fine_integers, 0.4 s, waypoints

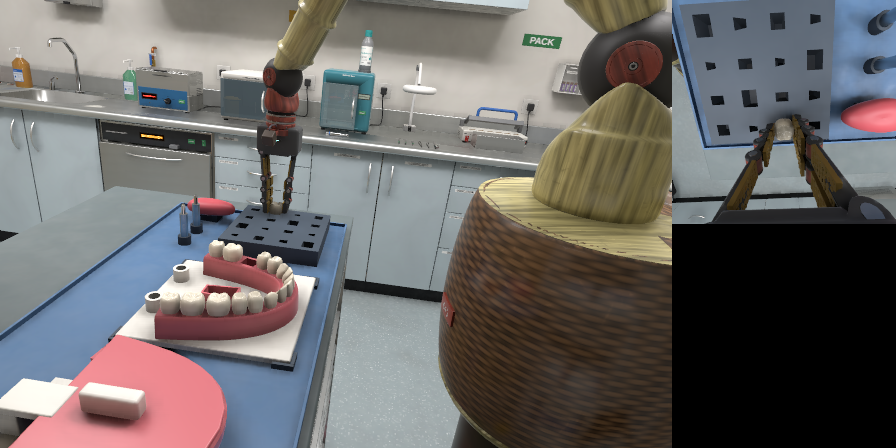R 517 -362 62, 0 1 -100, 99 -12 0, 28. Base. Camera 415 565 404, -4 -92 -38, -100 0 10
51740,-36232,6213,-23506,-20792,-89,2760,0,0,0

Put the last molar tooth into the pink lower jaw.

51718,-35409,12064,-22108,-22308,-45,48,-3,2,2
